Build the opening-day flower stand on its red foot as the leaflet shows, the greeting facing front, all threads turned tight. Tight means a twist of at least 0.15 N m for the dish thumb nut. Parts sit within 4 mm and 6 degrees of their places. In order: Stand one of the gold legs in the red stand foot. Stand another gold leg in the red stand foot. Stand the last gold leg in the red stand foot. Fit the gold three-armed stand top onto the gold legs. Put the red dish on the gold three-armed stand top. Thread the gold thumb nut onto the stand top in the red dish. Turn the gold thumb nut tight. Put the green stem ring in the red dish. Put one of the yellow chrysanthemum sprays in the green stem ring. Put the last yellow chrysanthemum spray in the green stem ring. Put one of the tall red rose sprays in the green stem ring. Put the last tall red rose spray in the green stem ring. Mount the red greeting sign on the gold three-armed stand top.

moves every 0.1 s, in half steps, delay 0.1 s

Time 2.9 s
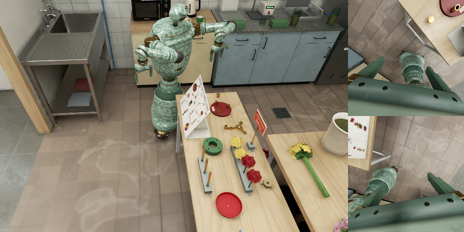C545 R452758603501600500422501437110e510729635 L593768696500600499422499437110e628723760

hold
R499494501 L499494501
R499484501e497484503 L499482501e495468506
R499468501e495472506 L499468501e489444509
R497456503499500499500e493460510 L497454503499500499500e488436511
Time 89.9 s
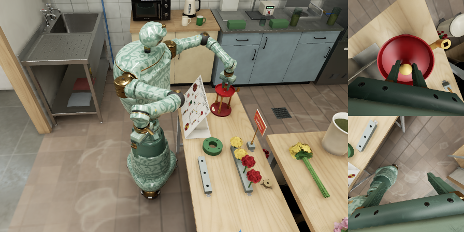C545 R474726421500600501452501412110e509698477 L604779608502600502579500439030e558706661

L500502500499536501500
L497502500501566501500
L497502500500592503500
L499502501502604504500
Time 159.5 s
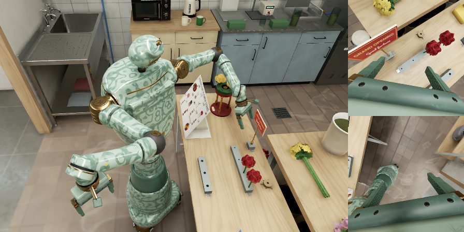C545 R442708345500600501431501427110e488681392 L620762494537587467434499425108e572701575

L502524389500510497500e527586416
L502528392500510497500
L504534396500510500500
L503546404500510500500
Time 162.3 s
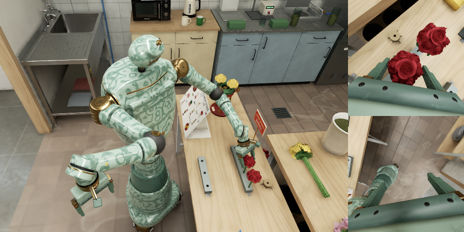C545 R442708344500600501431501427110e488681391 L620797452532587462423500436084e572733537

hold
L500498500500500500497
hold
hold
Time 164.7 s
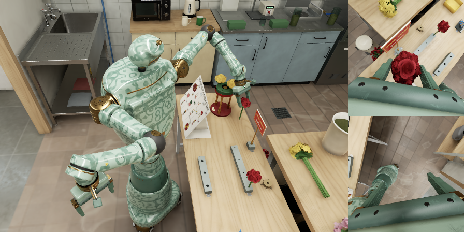C545 R442708344500600501431501427110e488681391 L617743530531587461422500438069e550658590

L494454597
L494454597500502503497
L494454597
L494454597
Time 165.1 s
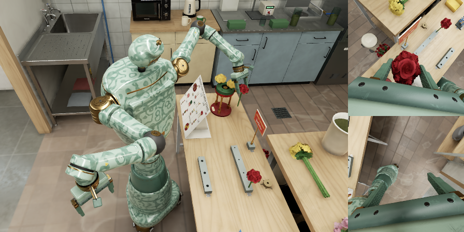C545 R442708345500600501431501427110e488681391 L616733551530587461421499438067e536657597

L494454597
L495454595e460518518
L495454595500502500500e467538522
L495454595500502500497e474540520
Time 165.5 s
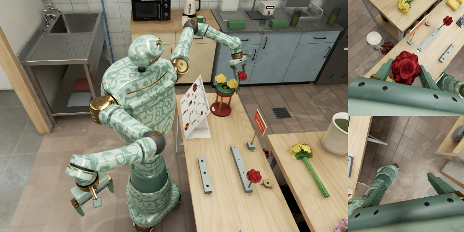C545 R442708344500600501431501427110e488681391 L615723572530587460421499439067e527661601

L494456597e485542516
L496458598e498542511
L497466599e509542508
L496480601501500501500e523538504
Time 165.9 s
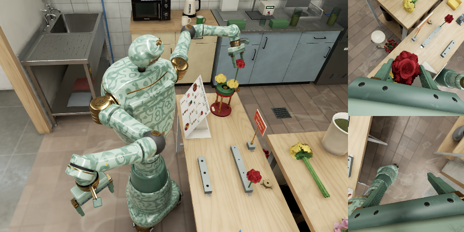C545 R442708345500600501431501427110e488681391 L614714593530587460421500439066e526670604

L496506598e526544501
L495540590501500501500e530554500
L497568570e525558499
L500586543e517550499
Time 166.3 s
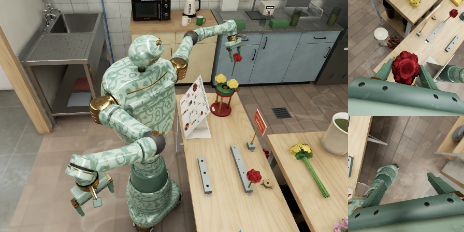C545 R442708345500600501431501427110e488681391 L613721612529586459420499440065e531681604

L500582521e508542500
L499562507e503530500
L499536504
L499512501
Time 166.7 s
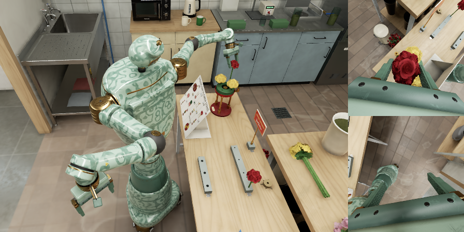C545 R442708345500600501431501427110e488681391 L613735615529587460420499439065e532688604

hold
hold
L500498500500502500500
hold
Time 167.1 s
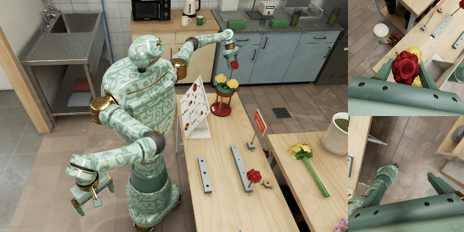C545 R442708345500600501431501427110e488681391 L613735615529587460420499440065e532688604

L500502500
L497510503500500497500
L497512503498500496500
hold
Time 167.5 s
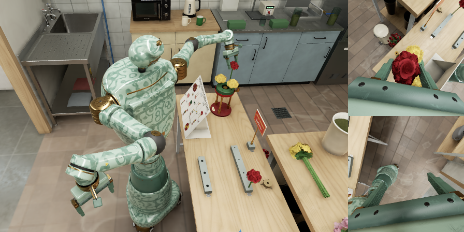C545 R442708345500600501431501427110e488681391 L613737616530586460420500440065e532690604

hold
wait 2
L497500500
L496502502
L497506500
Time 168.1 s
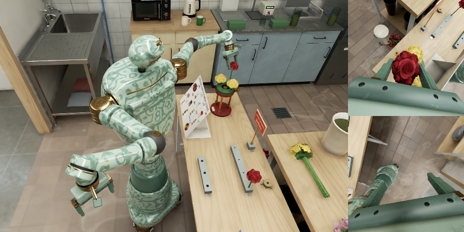C545 R442708345500600501431501427110e488681391 L612737616531586459420500440065e532690604

L500508500
L500510500
L500516500
L497528500
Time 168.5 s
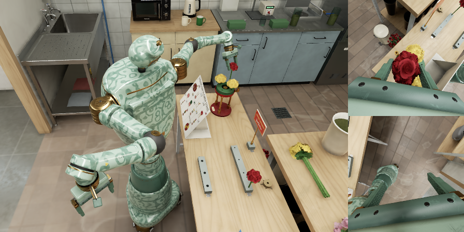C545 R442708345500600501431501427110e488681391 L612739616530586459420500440065e532691604

L499536499
L500534500
L500526500
L499514501
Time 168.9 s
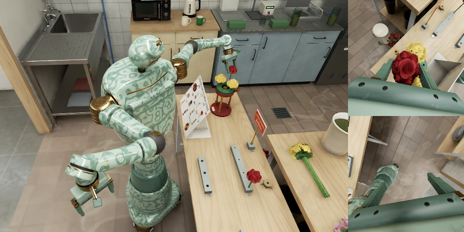C545 R442708345500600501431501427110e488681391 L612746616531586459420500440065e532694603

hold
hold
hold
L497500503
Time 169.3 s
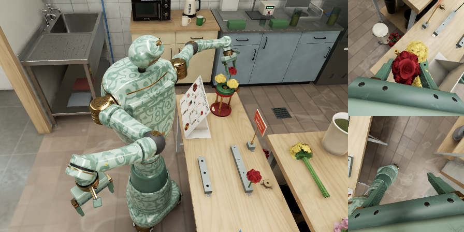C545 R442708345500600501431501427110e488681391 L612747616531586459420500440065e532695603

L496500507
L496500510
L496500510
hold
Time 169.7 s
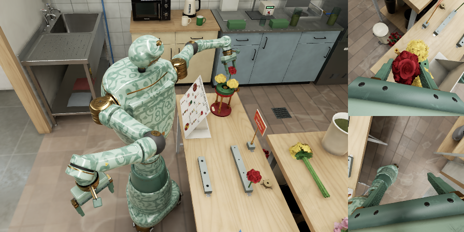C545 R442708345500600501431501427110e488681391 L612747618531586459420500440065e533695603

hold
L500500497
L501500493
hold
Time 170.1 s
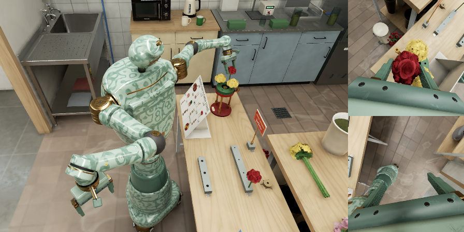C545 R442708345500600501431501427110e488681391 L612747617531586459420500440065e532695603

hold
hold
hold
hold
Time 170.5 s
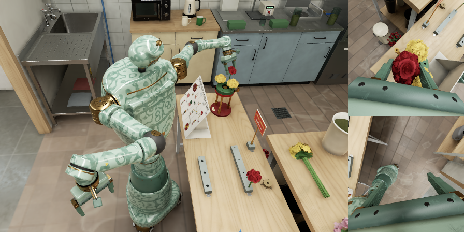C545 R442708345500600501431501427110e488681391 L612747617531586460420500440065e532695603

hold
hold
L501500499500500500539
hold
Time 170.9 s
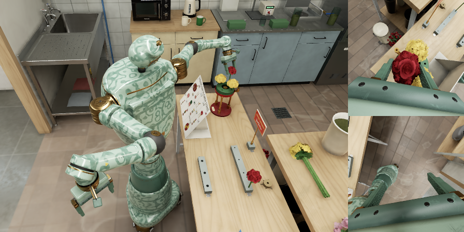C545 R442708345500600501431501427110e488681391 L612748617531586460420500440070e532695603

hold
hold
L499486501
L499460501
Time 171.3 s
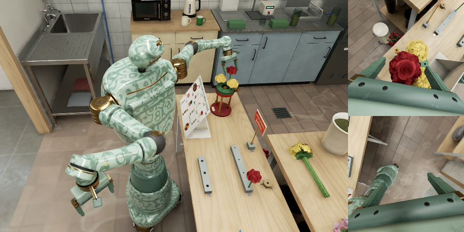C545 R442708345500600501431501427110e488681391 L612747617531586460420500440104e532694603

L500438494
L501426484
L502438462500498500504
L506466427
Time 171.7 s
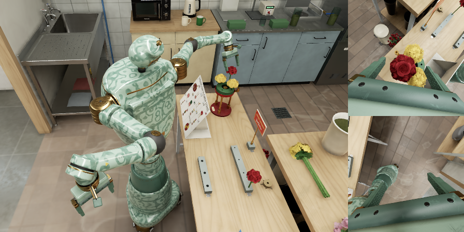C545 R442708345500600501431501427110e488681391 L612733613531586460420501440104e529688604

L507492402
L507508393
L507518393
L508524395
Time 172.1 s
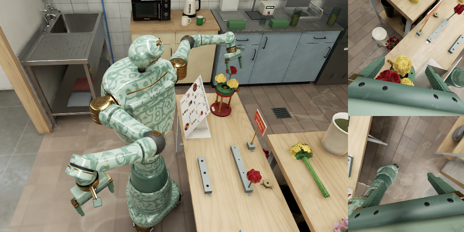C545 R442708345500600501431501427110e488681391 L613733594531587461421501439108e524686606

L508526395
L508526395497498500500e513506498
L508526395e522504496
L508524395e534500492
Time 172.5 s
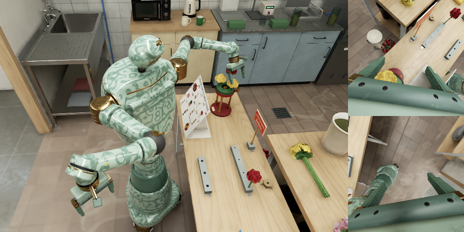C545 R442708345500600501431501427110e488681392 L615739571531586460421500438108e527687605

L507526396500500500500e538498491
L507526396e547498486
L507524396e553496483
L506526398500500500500e560498478
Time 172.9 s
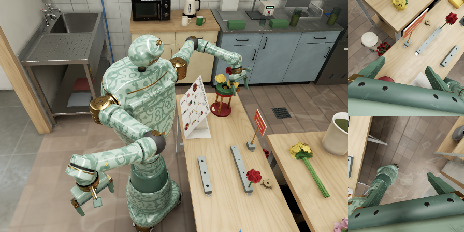C545 R442708345500600501431501427110e488681391 L617745548531586460421500438108e537686602

L507524396e564498474
L508524398500498500500e570502466
L507526399
L508524398
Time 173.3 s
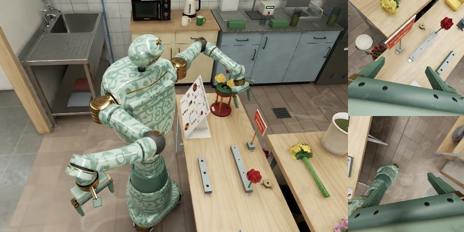C545 R442708345500600501431501427110e488681392 L618750525531587461422500437108e552686595

L507524396501500499500
L508524398
L508526398
L508524398
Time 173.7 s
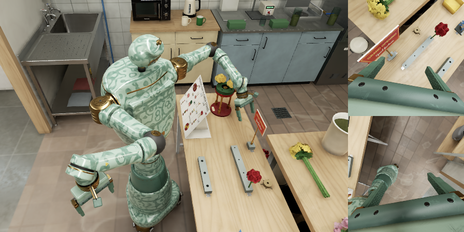C545 R442708345500600501431501427110e488681392 L619756502531587461422500437108e568688581

L507524399500498500500
L508524398
L508524398
L508524398
